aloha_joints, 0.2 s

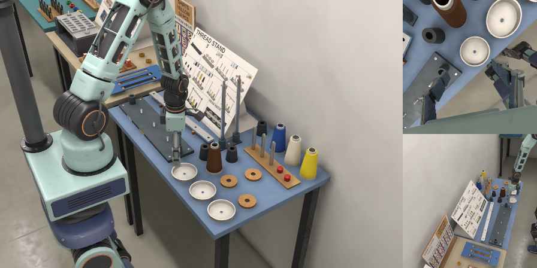R joints -18 36 2 132 -6 12 55, 354 122 87, 0 0 -100, -48 -88 0, 106. Torso joints 437. Base. Camera -187 -1024 1151, 38 69 -62, 87 -49 0
[-0.319, 0.632, 0.043, 2.300, -0.110, 0.211, 0.963, 0.77, 0.437, 0.000, 0.000, 0.000]

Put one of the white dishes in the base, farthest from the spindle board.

[-0.262, 0.715, 0.028, 2.281, -0.115, 0.146, 0.938, 0.77, 0.437, 0.000, 0.000, 0.000]
